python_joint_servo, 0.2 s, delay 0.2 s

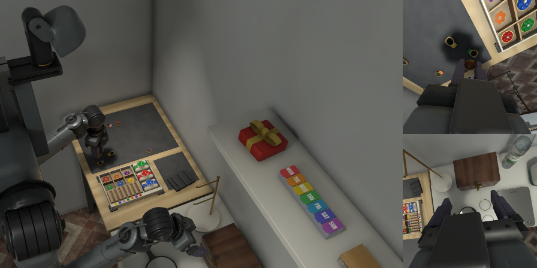R joints -7 -5 6 138 2 -95 -10, 441 -270 283, 59 0 -81, 0 -100 0, 94. L joints -13 -9 24 115 -17 -100 -53, 323 344 65, 0 1 -100, -70 -72 0, 26. Torso joints 538. Base. Camera 86 -762 1382, 38 57 -73, 88 -46 10
right.servo_j([-0.122, -0.091, 0.100, 2.416, 0.036, -1.665, -0.172])
right.gripper.move(0.094)
left.servo_j([-0.228, -0.152, 0.423, 2.008, -0.299, -1.744, -0.922])
left.gripper.move(0.026)
torso.move(0.538)
base.move(0.000, 0.000, 0.000)

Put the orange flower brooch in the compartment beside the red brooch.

right.servo_j([-0.123, -0.092, 0.100, 2.417, 0.036, -1.664, -0.173])
left.servo_j([-0.199, -0.138, 0.229, 1.963, -0.476, -1.752, -1.109])
left.gripper.move(0.023)
